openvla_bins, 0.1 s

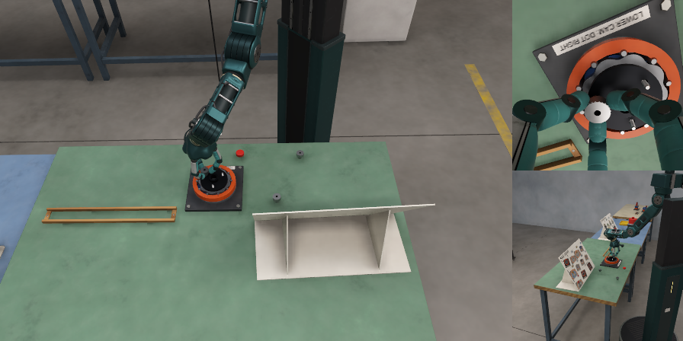R -160 -1 1281, 4 64 77, 61 60 -52, 21, tips 0 -18 154, 16 10 153, -16 9 153. Base. Camera 1859, -4 -64 -77

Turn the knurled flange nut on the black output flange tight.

128 128 128 129 145 149 10 128 132 127 125 126 126 133 125 126 128 128 128
